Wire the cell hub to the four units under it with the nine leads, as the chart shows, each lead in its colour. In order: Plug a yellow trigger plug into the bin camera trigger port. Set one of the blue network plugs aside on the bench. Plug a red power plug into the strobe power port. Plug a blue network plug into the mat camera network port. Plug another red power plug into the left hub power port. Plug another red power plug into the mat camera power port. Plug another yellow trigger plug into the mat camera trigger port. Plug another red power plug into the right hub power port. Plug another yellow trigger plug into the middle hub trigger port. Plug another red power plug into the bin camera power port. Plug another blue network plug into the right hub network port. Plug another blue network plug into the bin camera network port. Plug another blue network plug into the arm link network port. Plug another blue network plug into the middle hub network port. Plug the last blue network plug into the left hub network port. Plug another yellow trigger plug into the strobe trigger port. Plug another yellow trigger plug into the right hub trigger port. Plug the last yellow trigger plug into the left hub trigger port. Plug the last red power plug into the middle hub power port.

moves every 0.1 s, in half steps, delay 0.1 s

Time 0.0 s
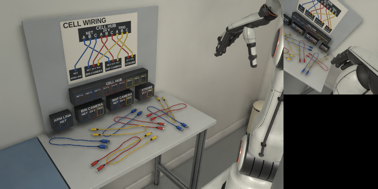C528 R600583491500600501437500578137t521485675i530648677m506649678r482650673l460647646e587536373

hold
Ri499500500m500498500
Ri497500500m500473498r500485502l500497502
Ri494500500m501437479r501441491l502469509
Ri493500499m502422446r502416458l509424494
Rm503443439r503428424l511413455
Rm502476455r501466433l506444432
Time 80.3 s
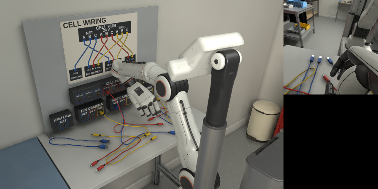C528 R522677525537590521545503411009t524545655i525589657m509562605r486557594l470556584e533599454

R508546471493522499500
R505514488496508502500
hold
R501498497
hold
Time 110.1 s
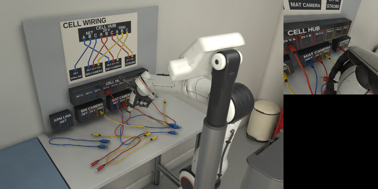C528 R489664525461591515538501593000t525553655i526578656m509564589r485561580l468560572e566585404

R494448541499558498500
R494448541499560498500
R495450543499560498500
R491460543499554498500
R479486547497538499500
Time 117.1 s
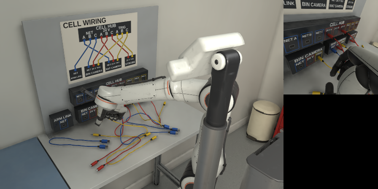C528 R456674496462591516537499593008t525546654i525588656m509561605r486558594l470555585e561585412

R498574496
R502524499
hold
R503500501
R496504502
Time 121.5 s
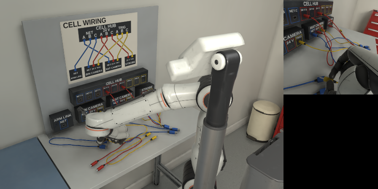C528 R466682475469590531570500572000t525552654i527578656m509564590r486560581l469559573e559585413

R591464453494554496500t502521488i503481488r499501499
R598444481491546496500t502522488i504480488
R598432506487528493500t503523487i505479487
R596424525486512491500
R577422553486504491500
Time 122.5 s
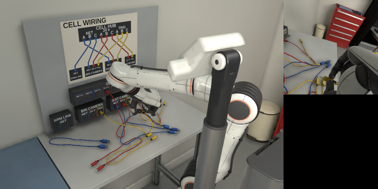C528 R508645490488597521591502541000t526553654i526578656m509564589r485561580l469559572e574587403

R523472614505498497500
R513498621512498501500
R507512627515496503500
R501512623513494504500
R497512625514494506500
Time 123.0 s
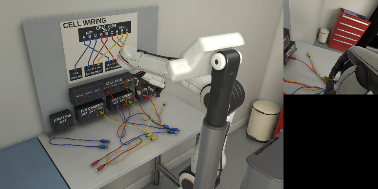C528 R512643520486596525590501544000t526553654i526578656m509564589r485561580l469559572e564585408

R494512624514496506500
R490512620514496506500
R486516617514494506500
R481520595513496504500
R478522570
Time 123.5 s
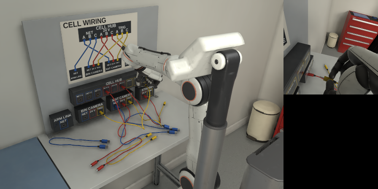C528 R508648555480592533587502549000t526553654i526578656m509564589r485561580l469559572e550586427

R476522546
R482518527
R489508514
Rt501521489i504480488m500501499l500501500
Rt501517492i504484491m500501498r500501498l500501499
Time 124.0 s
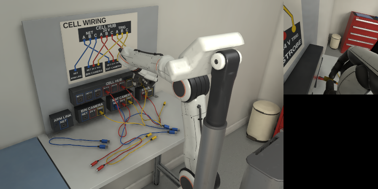C528 R503652562480592535587501549000t526553654i526578656m509564589r485561580l469559572e545588433

Rt500513494i502488494m500501497r500501497l500501498
R501500497501500502500t500510495i502490495m500500499r500501498
R502500499501498502500l501500500
R501500502500490500500m500500501r500500501
R498500505502482499500
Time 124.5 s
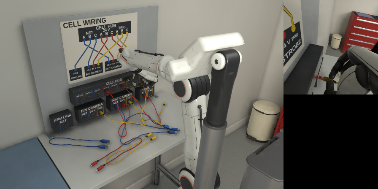C528 R503653562479591534586501551000t525552655i526578656m509565587r486562578l468560571e546588433

R496500506502486499500t500512494i502488494m500500501l501499501
R496500506
R496498506t500511494i502489494
R496498505t500511495
R497498504
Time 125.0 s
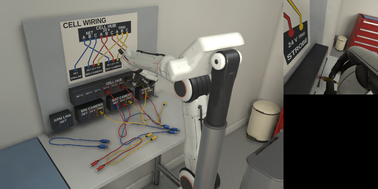C528 R502653564477591533582500557000t525552655i526578656m509565588r486561579l469559572e546588433

R497498504i502488494
R497496504t502514493i503486492
R496494505t503516492i504484491
Rt503519490i504482489
R496496502t504520489i500480487
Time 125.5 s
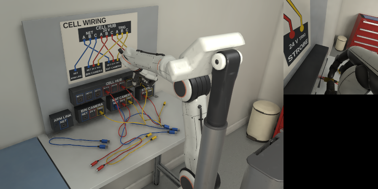C528 R501652565477591534583500557000t521553654i536577657m509565588r486561579l469559572e546588433

Rt507523487i495479486
Rt508520489i502479486
Rt507516492i502482489l500501500
Rt506512494i502486491m500500498r500501498l500501499
Rt505510495i502489493m500500499r500501499
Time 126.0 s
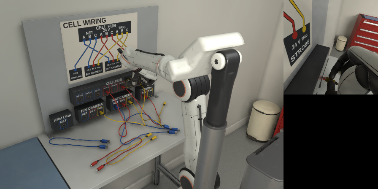C528 R501652565477591534582500557000t522553654i526579657m509565588r486561579l468560572e546588434

Rl501500500
Rm500500501r500500501
hold
R504498498500496500500
R507498496500488500500
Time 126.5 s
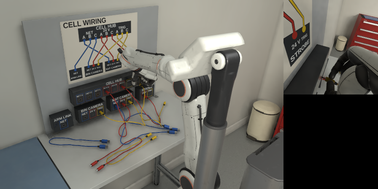C528 R501652565477591533582500558000t524552655i526578657m509565588r486562579l469560571e546588433

R509498495500484500500
R506498495501488502500t504512495i503488493m500500501l501499501
R503498496t504515493i503486491
Rt504516492i503484490
Rt504512495i502488493m500500499r499500499
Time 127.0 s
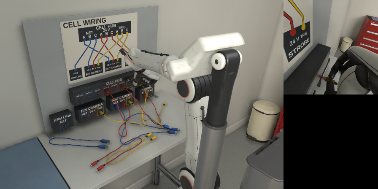C528 R502652564473591531577500564000t524552655i526578657m509565589r486562579l469559572e548587430

Rt504511496i502489494
Rt504511495m500499500
Rm500500501
hold
hold
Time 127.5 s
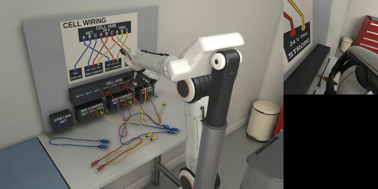C528 R502652564474591531577500564000t525552655i526578657m509564589r485562579l469559572e548587430

R502500499
hold
R498500501
R497498504
R496498505
R496498505
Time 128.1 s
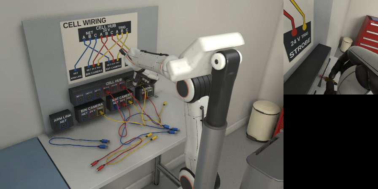C528 R501653565474591531577500564000t525552655i526578657m509564589r485562579l469559572e548587431

R497498504
R497498504
Ri502488493
Rt504514493i503486491
Rt504517492i503484490
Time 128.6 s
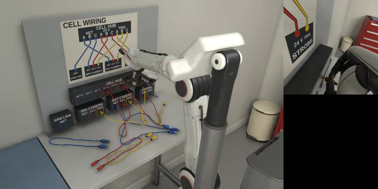C528 R501653566474591531577500564000t524552655i526578657m509564589r485562579l469559572e547588432

Rt505519490i504482488
R499498503499500498500t505522488i505479486
R496496506492500493500t505523487i505478485
R495492507485498488500
R493494508488498490500
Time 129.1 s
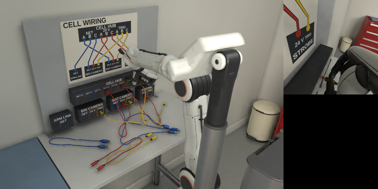C528 R501652566477593528577500564000t524553655i526578657m509564589r485562579l469559572e545589436

R490498507
R490498507
R490498507
R488498508
R488498511
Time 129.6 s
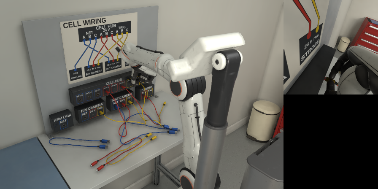C528 R500652567480595524577500564000t523553654i526578657m509564589r485562579l469559572e543590439

R488500511
R489500510
Rt504523488i505478486
R489498510
hold
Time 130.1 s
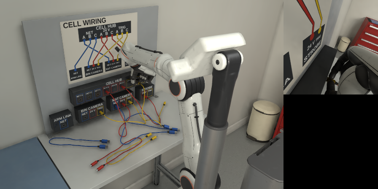C528 R499652568479595524577500564000t523553654i526578657m509564589r485562579l469559572e543590440

hold
R496500505t504517491i503483489
R498498501t501506497i501494497
Rt500499500i498500500l500500501
R493492504t498499500i494501500l500500501
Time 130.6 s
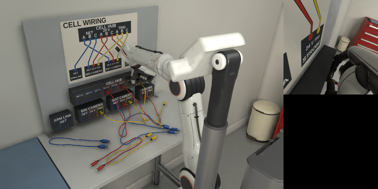C528 R499652568479595525577501563000t522553654i530579658m509564589r485562579l469559572e543590439

R503484496t500498500i498502500l501500500
R511470486t500497500i499503500l501500500
R523460466500498500500t501494500i499507499m500499502r500499502l501499501
R533462442498496501500t502494500i499508499m500499508l500500504
R535480415494488501500t502496500i499505499m500499508r500497508l501498504
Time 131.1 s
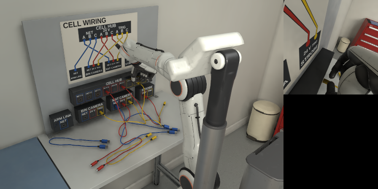C528 R502646564479595524576500565005t522548654i525584657m509564590r485561580l469559573e547587432

R527502391488480499500t502499500m500500508r500498505l501497508
R521520379486474498500m500500503r500498509l501498505
R516524382484472499500m500500503r500499507
R509528383484470499500m500500503r500499506l501500502
R500530381482468500500l501500502
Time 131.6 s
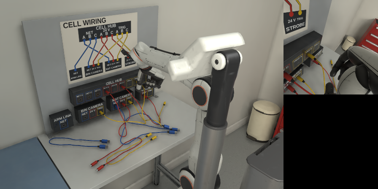C528 R507648536476596512563506577009t524545654i525588657m509563599r486558590l469556580e559585412

R467536398480460501500m500500503r500500502l501500502
R434538415479452502500m499500503l501500502
R413542423479448504500l501500502
R408540426481446507500m500500502
R404538428484442508500m500499502
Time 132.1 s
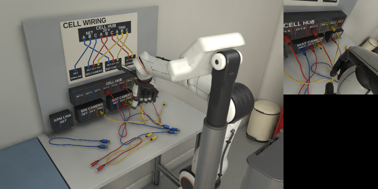C528 R496658508476596488529519594009t524545654i525588657m509563603r486557594l470556583e568586401

R403536429486440512500
R406534427489442514500
R412528426492442515500
R428520413494444519500
R444514396498444521500
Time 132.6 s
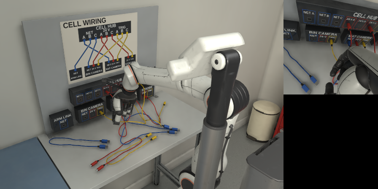C528 R471667487482592465474530592008t524545655i525588657m509562605r486557594l470556584e566585406

R464516386501446524500
R477530386502450526500
R487558405503460523500
R493576429502472517500
R497554463498486510500
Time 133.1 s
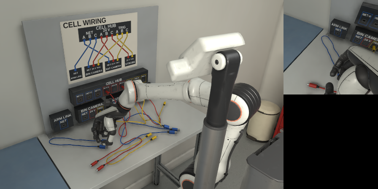C528 R461678457485590460428518567008t524546655i525588657m509562605r486557594l470556584e574587400

hold
hold
hold
R500500500
hold
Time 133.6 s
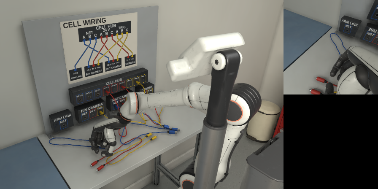C528 R460683454484589458425516564008t524546655i525588657m509561605r486557594l470556584e573587400

R500500500
R498500501
hold
hold
hold
R486516485505500504500
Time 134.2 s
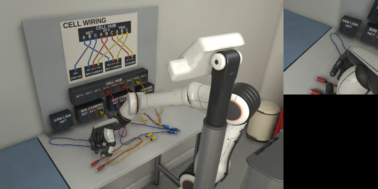C528 R460683454484589458425516564008t524546655i525588657m509561605r486557594l470556584e573587401

R473532473509500509500
R479538477
R492530488
R497524495
R499516498
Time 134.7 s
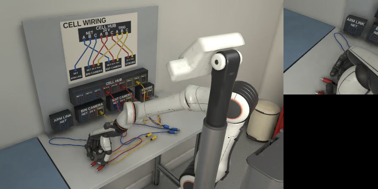C528 R455691449480590462424511564008t524546655i525588657m509561605r486557594l470556584e572586404

R502510499
hold
Rt499499501
Ri500501501
hold
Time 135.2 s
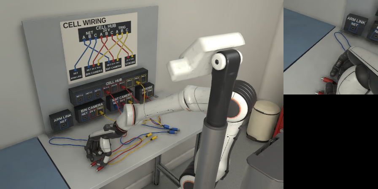C528 R455692450480590462424511564008t525546654i525587656m509561605r486557594l470556584e572586404

hold
Rt498499501
hold
Ri499502501
Rt499505501i500496501
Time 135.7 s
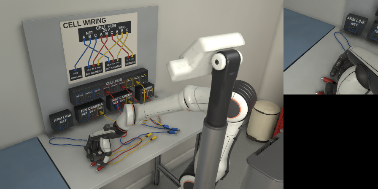C528 R455692450480590462424511565008t525546654i525587656m509561605r486557594l470556584e572586404

Rt499505500
Ri500495500
Rt499503500i500495500
Ri500495500
Rt499498500
